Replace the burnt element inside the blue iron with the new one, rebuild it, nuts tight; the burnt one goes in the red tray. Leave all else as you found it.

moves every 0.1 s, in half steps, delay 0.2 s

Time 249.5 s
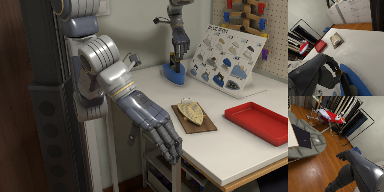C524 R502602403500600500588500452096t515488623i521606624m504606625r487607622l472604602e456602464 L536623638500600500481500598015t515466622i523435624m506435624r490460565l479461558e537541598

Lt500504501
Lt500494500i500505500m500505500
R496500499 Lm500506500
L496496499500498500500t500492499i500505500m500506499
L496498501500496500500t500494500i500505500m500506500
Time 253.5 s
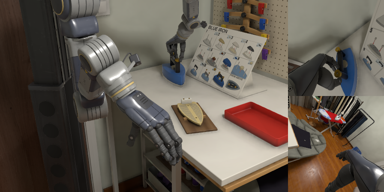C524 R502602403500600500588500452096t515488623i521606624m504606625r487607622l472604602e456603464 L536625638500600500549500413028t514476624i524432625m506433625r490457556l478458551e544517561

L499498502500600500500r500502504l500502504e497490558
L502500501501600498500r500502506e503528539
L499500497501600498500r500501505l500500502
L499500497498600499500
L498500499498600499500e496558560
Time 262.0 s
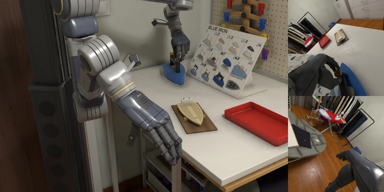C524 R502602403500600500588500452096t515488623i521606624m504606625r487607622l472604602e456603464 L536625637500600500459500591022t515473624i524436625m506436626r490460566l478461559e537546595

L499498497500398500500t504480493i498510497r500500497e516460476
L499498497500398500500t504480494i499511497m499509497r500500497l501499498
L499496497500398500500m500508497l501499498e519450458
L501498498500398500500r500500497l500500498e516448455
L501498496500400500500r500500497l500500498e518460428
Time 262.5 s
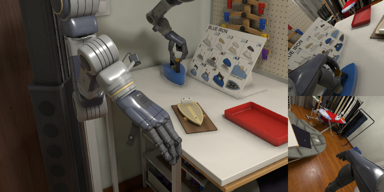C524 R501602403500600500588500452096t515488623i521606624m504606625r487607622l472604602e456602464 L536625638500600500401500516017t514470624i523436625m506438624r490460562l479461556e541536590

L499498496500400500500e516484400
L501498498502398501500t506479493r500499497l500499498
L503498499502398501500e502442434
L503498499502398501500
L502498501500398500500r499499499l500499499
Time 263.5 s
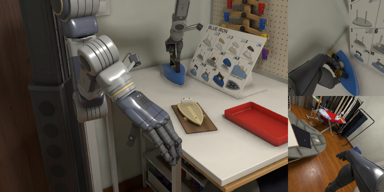C524 R502602402500600500588500452096t515488623i521606624m504606625r487607622l472604602e456603464 L535625637501600500523500403017t514469624i525437625m506439624r490458557l478458551e544512565

L503498503500482500500
L501498503t504483495i499510497m500505498r500499499
Lt504486496i499508498m500504499l500500499
Lt503489497i499507498m500503499
L501498503500502500500t501496499i499502499m500501499l500500501
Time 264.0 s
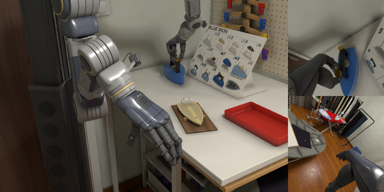C524 R502602403500600500588500452096t515488623i521606624m504606625r487607622l472604602e456603464 L536625637500600500564500423017t515470624i523436625m506439624r490458556l478458551e544515565

L501498503500504500500t500501500i500499500m500500499r500501501l500500501e500504492
L501498503500508500500t500502500i500498500m500498500e500504492
L501498503500512500500t500503500i500497500m500497500e500506492
L499498502500520500500t500504500i500496500m500496500
L498498499500534500500m500497500
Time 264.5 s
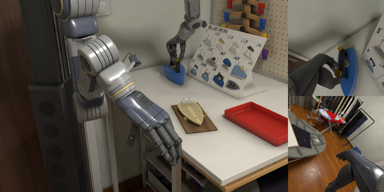C524 R502602403500600500588500452096t515488623i521606624m504606625r487607622l472604602e456603464 L536625637499600500562501421021t514472624i524435625m506437624r490458556l478458552e544516564

L498500499500562500500i500499500
L496498501500588500500m500498500r500501502l501501502
L496498501500598500500r500501504l501501503
L497500501501600498500m500498500l500500503
L500500500501600498500t501500500l500500503e506536529
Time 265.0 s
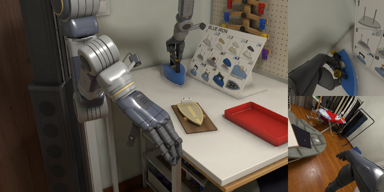C524 R502602402500600500588500452096t515488623i521606624m504606625r487607622l472604602e456603464 L536624638499600500518500402028t514476624i524431625m506433625r490458557l478459552e544513564

L500500500499600497500i500499500r500502503l500500503
L499500497498600499500r500502504l501502504
L496500499500600500500e497560556
L498500499501600498500r500500502l501501502e493552563
L499498502499600497500r500499501
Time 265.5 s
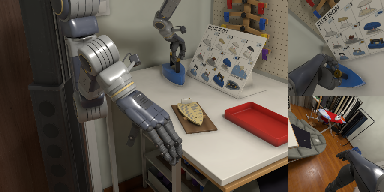C524 R502602403500600500588500452096t515488623i521606624m504606625r487607622l472604602e456603464 L536624638499600501430500429030t515476624i524431625m506431625r490461563l478460557e545523573

L497498503498600499500m500500501r500499501l500500501e485550556
L497500501498600499500r500499501
L500500500499600497500e481546542
L498500499500600500500r500500501
L498498499500598500500e483536526
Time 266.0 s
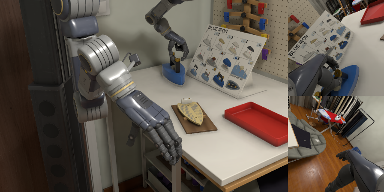C524 R502602403500600500588500452096t515488623i521606624m504606625r487607622l472604602e456603463 L536624638500600500402500517030t515476624i524430625m506431625r490460565l479461559e542537589

L498498499498598499500
L498498499501598498500e488530513
L498500499501592498500
L500498500500556500500
L498498499500518500500
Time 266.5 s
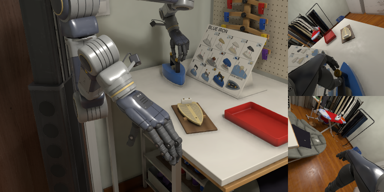C524 R502602403500600500588500452096t515488623i521606624m504606625r487607622l472604602e456603463 L536625638500600500458500591030t515476624i524430625m506431626r490460566l478461560e537547595

hold
hold
L499500497500498500500t500496500i500504500m500505500
L499500497500496500500t500495500i500505500m500506500
L499500497500496500500i500505500m500506500
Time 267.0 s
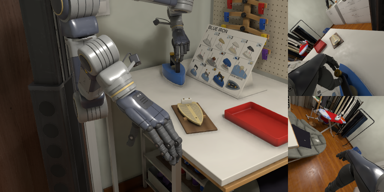C524 R502602403500600500588500452096t515488623i521606624m504606625r487607622l472604602e456603463 L536624638500600500482500598030t515476624i524430625m506431626r490460566l478461560e536550595

L498500499500494500500t500501500i500505500m500506499
L498498499500488500500t500501500i500505500m500501499
L499498497500478500500i500505500
L498500499500446500500t500494499i500502499m500503499e506478502
L497500501501414498500t501486497i499504498m500507498r500499498l501500498
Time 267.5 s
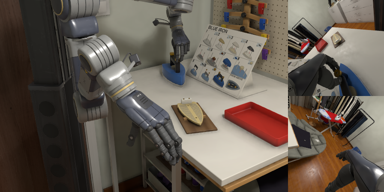C524 R502602403500600500588500452096t515488623i521606624m504606625r487607622l472604602e456603463 L536625637500600500476500597022t515474625i524437626m506437626r490460566l478461560e537549595

L497498501501400498500t501483495i499506497m500509497r500500497e514464488
L500498500500398500500i498507497m500510496l501500497
L501498498500398500500t502484495i498509497m500511495r500500497l501500497e517462472
L498498499502398501500t502482494i498509497m499511495r500500497
L498498499500400500500t502480494m499511495l500500498e520452456
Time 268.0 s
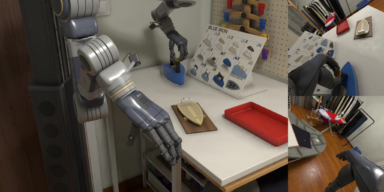C524 R501602403500600500588500452096t515488623i521606624m504606625r487607622l472604602e456603463 L536625637500600500415501553018t515471624i524438625m506437625r490460564l479461558e539542593

L498496499500400500500r500500497l500500498e516448455
L498498499500398500500l500500498
L498498499499398502500e516470407
L498498499499398502500r499499498l500499498e511484397
L498498499502398501500e502460419
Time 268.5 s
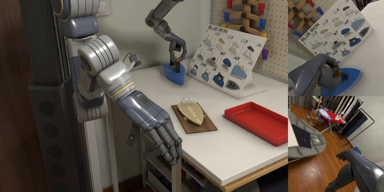C524 R502602403500600500588500452096t515488623i521606624m504606625r487607622l472604602e456603464 L536625637501600500409500459017t515471624i524439625m506438625r491460560l479461554e544529580

L498498499502398501500
L498498499502398501500i498509497r500499498l500499499
L497498501501400503500
L499498502499400502500e494458519
L497498501499398502500t502482494i498510497m500512495r500498499l500499499
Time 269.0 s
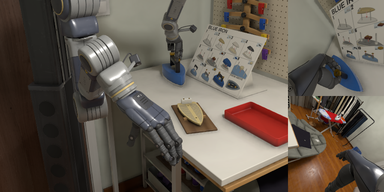C524 R502602403500600500588500452096t515488623i521606624m504606625r487607622l472604602e456603464 L536625637501600500484500401017t515470624i524438625m506437625r490459557l479460552e545517563

L498498499499404502500e502512513
L499498497499442502500
L499498497500482500500
L498498499500498500500
hold
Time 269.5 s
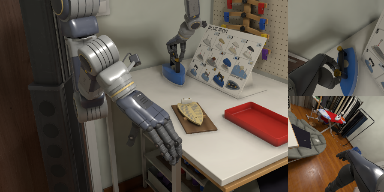C524 R502602403500600500588500452096t515488623i521606624m504606625r487607622l472604602e456603464 L536625637499600500563500422017t515470624i524438625m506437625r490457556l478458551e544514567

hold
L498498499500504500500t502486496i498508498m500509497e501506490
L498498499500506500500t501495499i499503499m500503499e502510488
L498498499500508500500t500501500i500499500m500499500e501506490
L498498499500512500500t500502500i500498500m500498500e500504492
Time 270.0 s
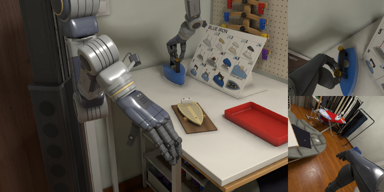C524 R502602403500600500588500452096t515488623i521606624m504606625r487607622l472604602e456603463 L536625637500600500564500423017t515470624i524438625m506437625r490457556l478458551e544515566

L498498499500522500500t500503500i500497500m500497500
L498498499500536500500t500504500i500496500m500497500
L498498499500562500500
L496498501500588500500t500502500m500498500r500501501l500500501
L496498501500598500500i500498500r500502504l500502504
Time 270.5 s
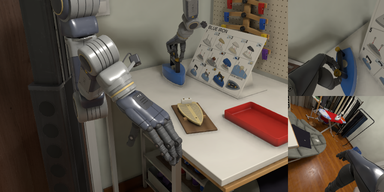C524 R502602403500600500588500452096t515488623i521606624m504606625r487607622l472604602e456603464 L536625637500600500549500413025t515473624i524434625m506433626r490457556l478458551e544514563

L497498501501600498500l500501503
L499500502501600498500i499499500r500501507l500501504e508542521
L500500500500600500500m501499500r500501505
L499500497500600500500r500501504l501502504
L498500499499600497500r500500502e499562556
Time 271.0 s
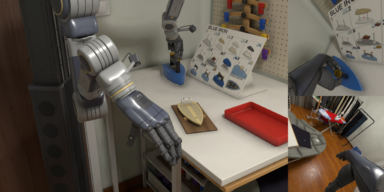C524 R501602403500600500588500452096t515488623i521606624m504606625r487607622l472604602e456602464 L536624638500600501462501408029t515475624i524431625m506431626r490459560l478459554e545517568

L497500501499600497500r500500502l501501503e491558568
L497498503499600497500r500500502e486558565
L497498501500600500500e483554555
L497500501500600500500l500500501e482546551
L499500502498600499500
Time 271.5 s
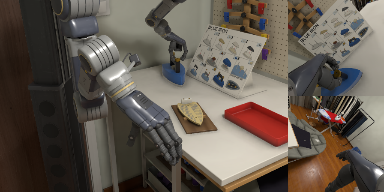C524 R502602403500600500588500452096t515488623i521606624m504606625r487607622l472604602e456603464 L536624637500600500402500479030t515475624i523431625m507430626r490460565l479461559e544534582

L500498500498600499500e480542536
L498498499501600498500
L498500499501598498500e483534520
L498500499500598500500
L498498499500592500500
